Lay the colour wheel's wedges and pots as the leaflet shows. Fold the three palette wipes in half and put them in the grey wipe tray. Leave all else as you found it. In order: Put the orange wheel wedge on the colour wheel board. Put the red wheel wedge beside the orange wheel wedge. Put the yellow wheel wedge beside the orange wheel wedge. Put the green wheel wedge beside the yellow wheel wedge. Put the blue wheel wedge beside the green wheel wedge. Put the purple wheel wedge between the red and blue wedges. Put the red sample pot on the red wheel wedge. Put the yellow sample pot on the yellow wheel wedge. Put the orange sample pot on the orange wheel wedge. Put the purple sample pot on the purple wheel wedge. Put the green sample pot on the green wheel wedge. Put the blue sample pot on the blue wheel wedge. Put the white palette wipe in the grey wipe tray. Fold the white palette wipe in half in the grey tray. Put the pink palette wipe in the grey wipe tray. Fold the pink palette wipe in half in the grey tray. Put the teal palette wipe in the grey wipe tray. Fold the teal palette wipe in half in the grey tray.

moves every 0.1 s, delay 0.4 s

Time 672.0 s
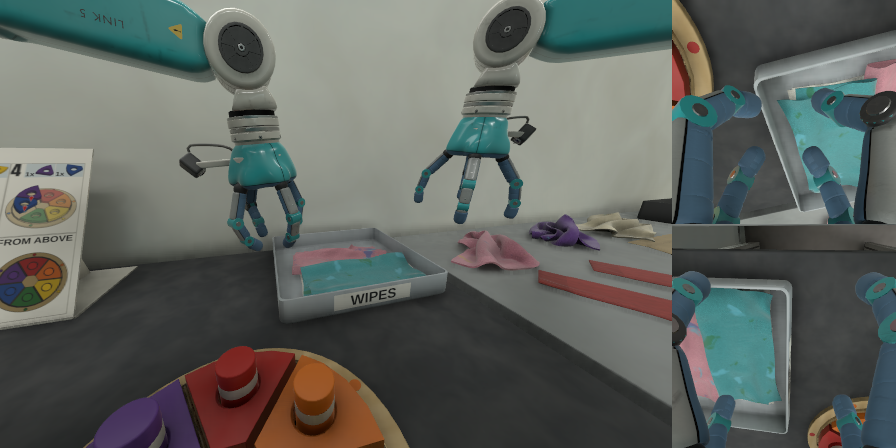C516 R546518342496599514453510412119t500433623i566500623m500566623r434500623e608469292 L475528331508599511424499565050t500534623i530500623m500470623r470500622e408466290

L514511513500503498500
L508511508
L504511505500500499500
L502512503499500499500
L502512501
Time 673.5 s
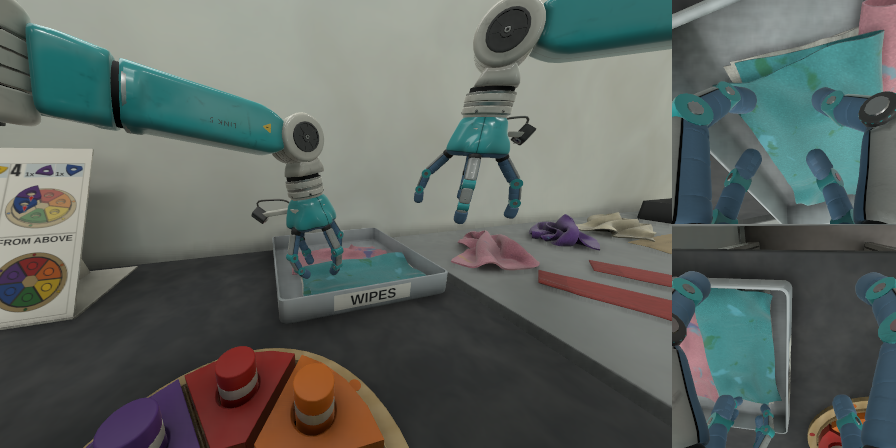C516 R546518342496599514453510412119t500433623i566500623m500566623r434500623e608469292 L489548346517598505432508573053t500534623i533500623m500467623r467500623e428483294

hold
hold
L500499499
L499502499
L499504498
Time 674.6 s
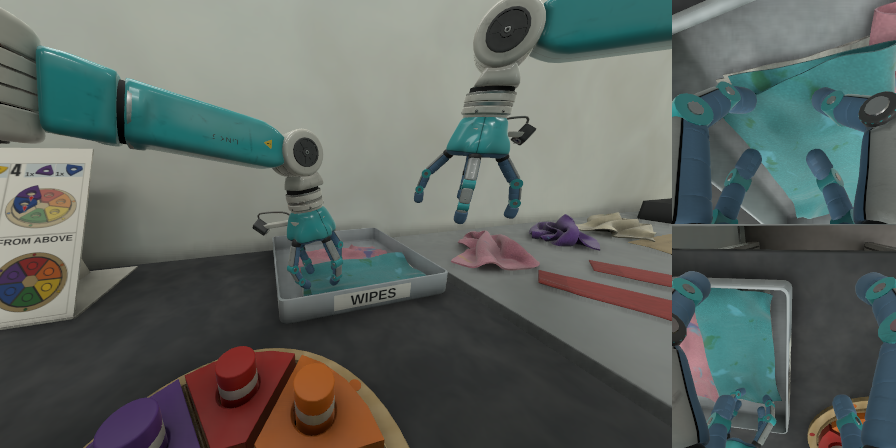C516 R546518342496599514453510412119t500433623i566500623m500566623r434500623e608469292 L489553346517598505432508573053t500534623i533500623m500467623r467500623e429486293

L500500499
L500500499
L500500499
L500500499
L500500499
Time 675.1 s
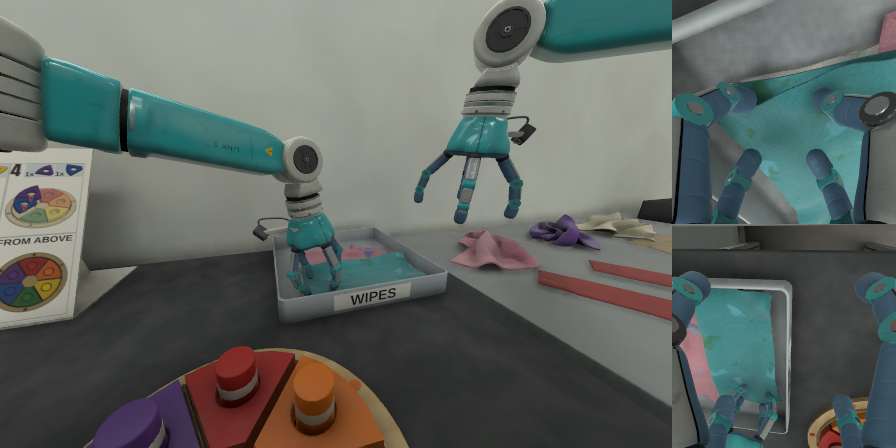C516 R546518342496599514453510412119t500433623i566500623m500566623r434500623e608469292 L489555346517598504432509573053t500534623i533500623m500467623r467500623e429487293

L500500499
L500500499
L500501499
hold
L500500499
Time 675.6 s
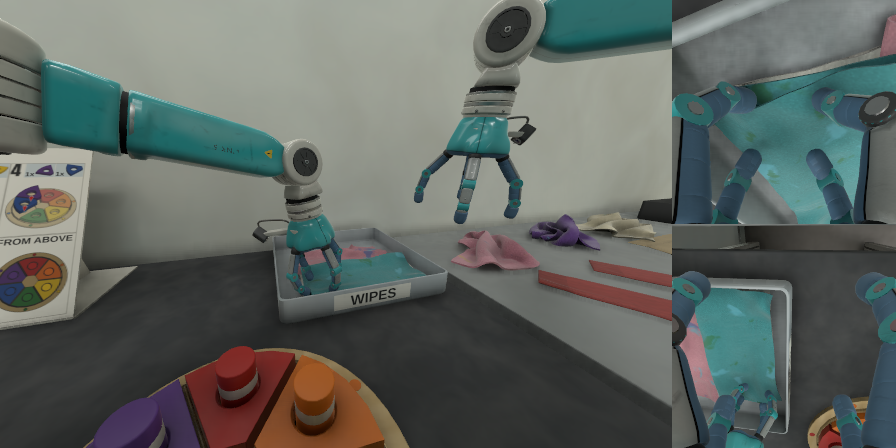C516 R546518342496599514453510412119t500433623i566500623m500566623r434500623e608469292 L489556346517598504432509573053t500534623i533500623m500467623r467500623e429488293

L500501499
Li501500500
L500498499
hold
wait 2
Li502500501
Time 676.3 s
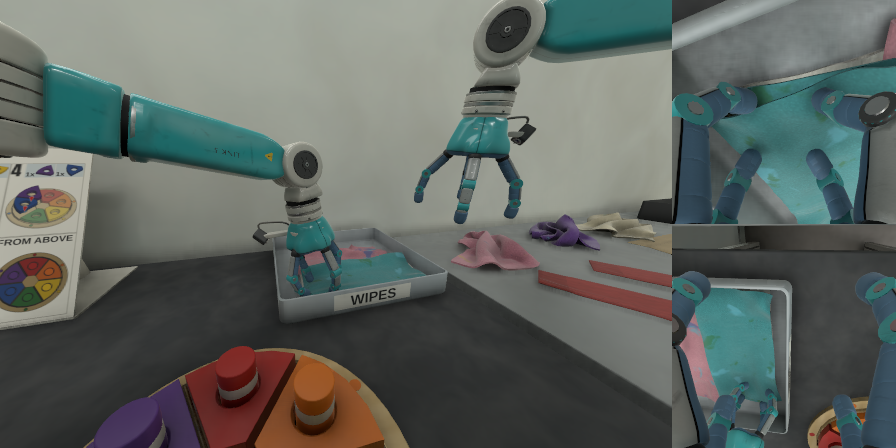C516 R546518342496599514453510412119t500433623i566500623m500566623r434500623e608469292 L488557346517598504432509573053t500533623i533500623m500467623r467500623e429488293

hold
L501499499
L501500499499500500500
hold
hold
L500500499
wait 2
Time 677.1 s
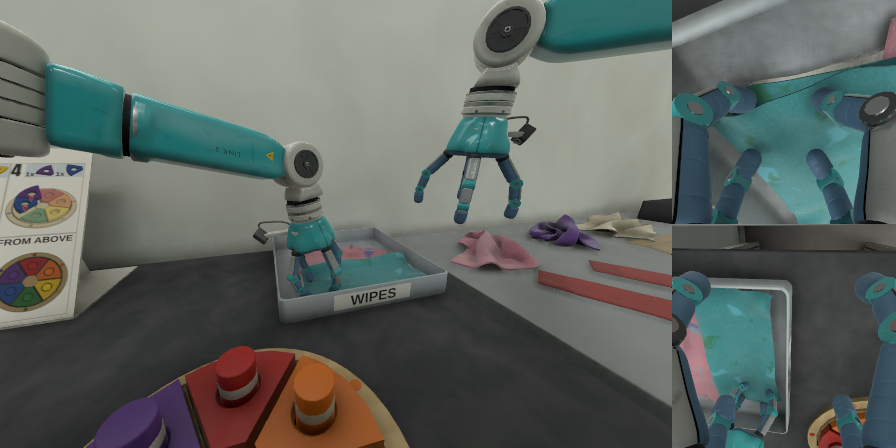C516 R546518342496599514453510412119t500433623i566500623m500566623r434500623e608469292 L489557345517598503432509573053t500534623i533500623m500467623r467500623e429488293

hold
L500500499502500499500
L500500499504500499500t500504500i506500500m500496500r495500500
L501500500503498500500t500514499i516500499m500487500r487500500
L501500502501496500500t500525499i527500499m500479500r479500500
L501500503500496500500t500531497i535500497m500477500r478500500
L501500502500496500500t500517500i534500496
L501501502500496500500t500504501i529500495
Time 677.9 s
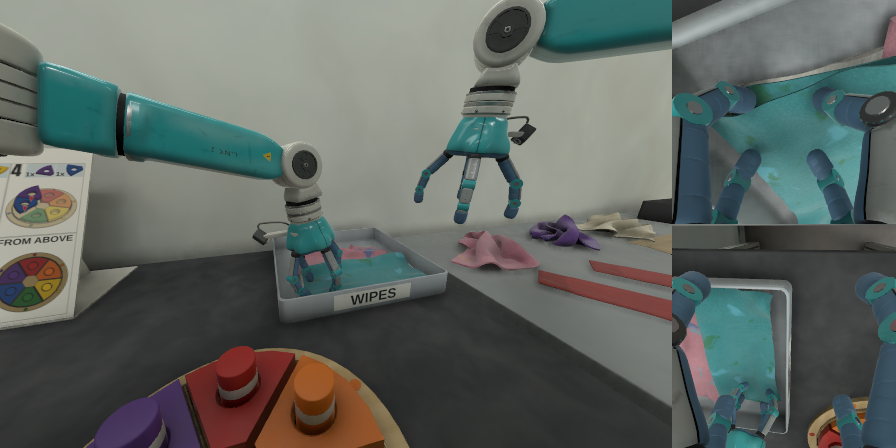C516 R546518342496599514453510412119t500433623i566500623m500566623r434500623e608469292 L489557346518598507432507573056t500535623i534500623m500465623r465500623e428488293

L501502502500496500500t500496501i519500495
L501501503500496500500i510500498
L501500503500496500500t500498500i502500500
L501499503501497500500t500499500i497500502
L501499502501497500500t500498500i494500503m500501500r502500500
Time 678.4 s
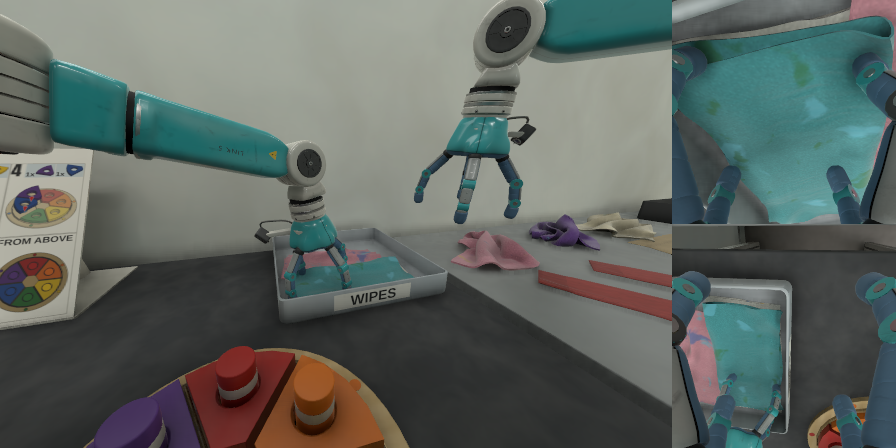C516 R546518342496599514453510412119t500433623i566500623m500566623r434500623e608469292 L490557347516598507426507567106t500561623i573500619m500441623r442500623e431488293

L501499503500497500500t500494501i483500506m500508501r509500501
L502499503500497500500t500490501i475500507m500515501r516500501
L502497503t500488501i472500506m500519500r519500500
L502494502501499500500i476500504
L502492503502499500500i486500500m500506499r506500499
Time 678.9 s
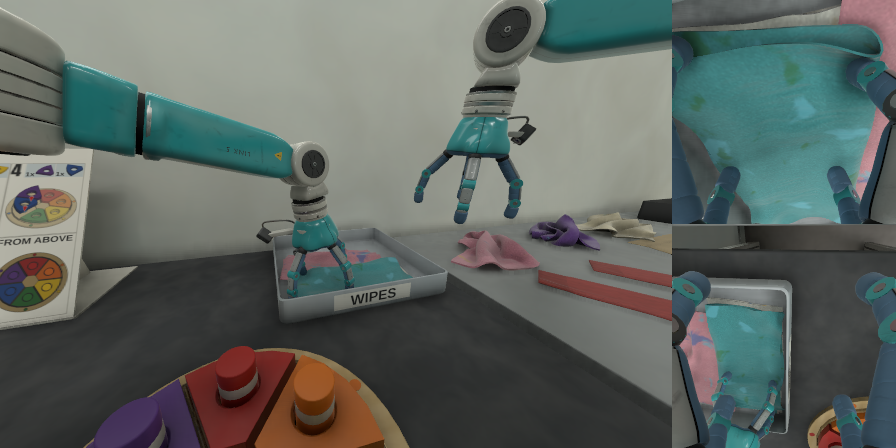C516 R546518342496599514453510412119t500433623i566500623m500566623r434500623e608469292 L490557349515599508422507562102t500557623i574500620m500442623r444500623e434488293

L502489503503499500500t500511499i506500497m500484499r483500499
L502487502t500513499i511500498m500481500r480500500
L502488501502499500500
L501492500
L500496500t500502500
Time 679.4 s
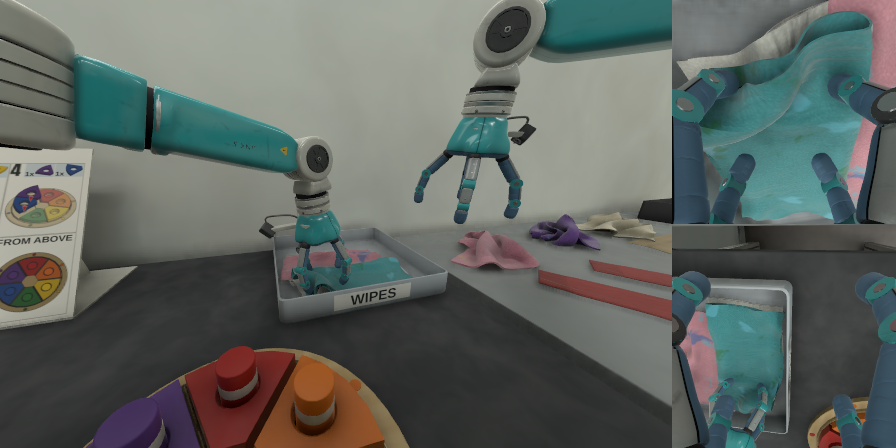C516 R546518342496599514453510412119t500433623i566500623m500566623r434500623e608469292 L491554351514599510421505560077t500548624i548500625m500457624r458500623e435486293

hold
hold
L500496499t500503500i504500500m500497500r497500500
L499494498t500510500i511500500m500490500r489500500
L498491498
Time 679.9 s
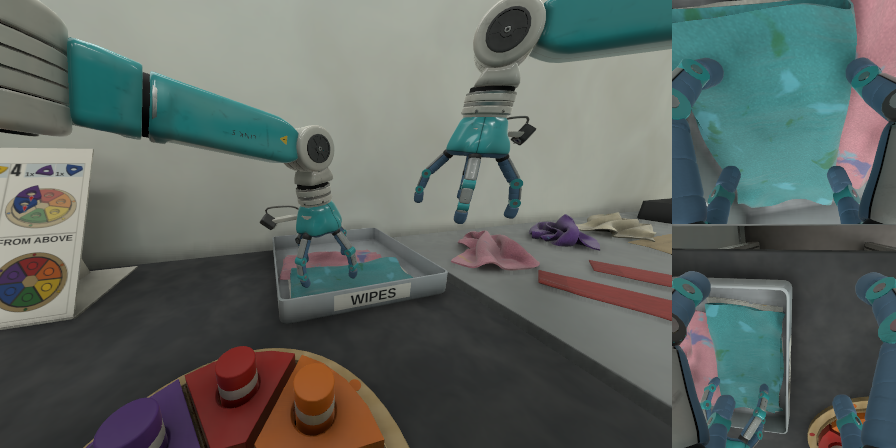C516 R546518342496599514453510412119t500433623i566500623m500566623r434500623e608469292 L491551351514598511420504560105t500559623i558500624m500441624r441500623e435484293

L498489497500499501500
L498486497
L497484496500499502500
L496482496
L496482496500500502500
